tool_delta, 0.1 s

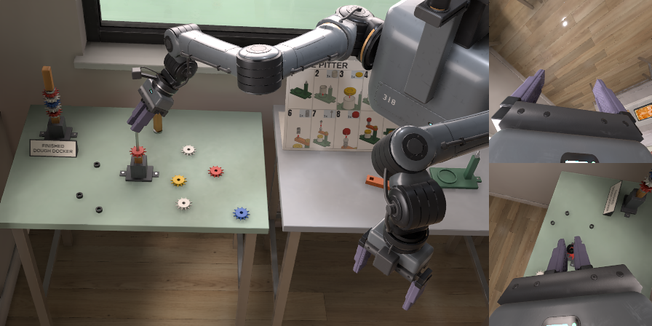R -212 1193 1282, -57 77 -29, -46 0 89, 17. L 307 930 632, 0 100 0, 72 0 -69, 94. Base. Camera 1390, 5 72 70, 100 -7 0

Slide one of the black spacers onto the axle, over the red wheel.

R492500510500500500494 L500500500 B500500500
